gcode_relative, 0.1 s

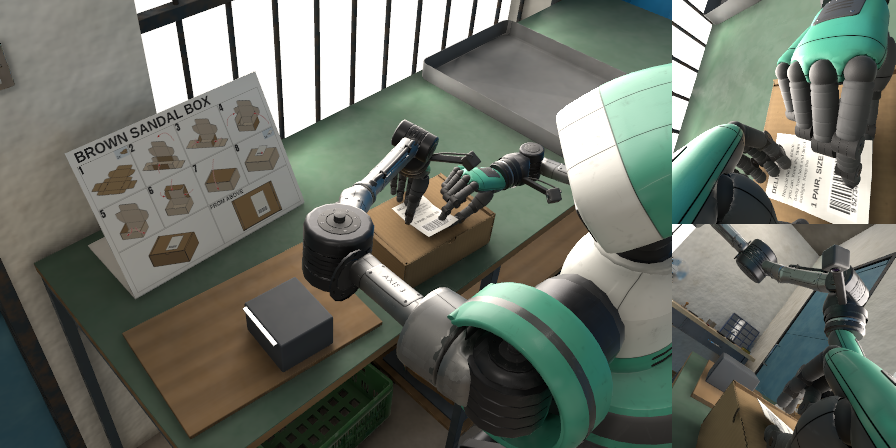R 434 -168 925, 13 78 -61, 10 60 79, 10, tips 16 29 123, 15 65 125, 7 44 72, -10 41 64, -22 39 58. L 500 -133 924, -6 20 -98, -58 79 20, 50, tips 15 -14 124, 21 -79 125, 4 -80 125, -13 -80 121, -27 -82 109. Base. Camera -179 671 1867, 54 -48 -69, -66 -75 1

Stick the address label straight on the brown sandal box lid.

T1 G91 G1 X0.3 Y0.1 Z0.6 A0.0 B0.0 C0.0 S22.7
T1 M100 (ring) 0.1 -1.0 1.0
T2 G91 G1 X0.0 Y0.0 Z0.0 A0.0 B0.0 C0.0 S53.4
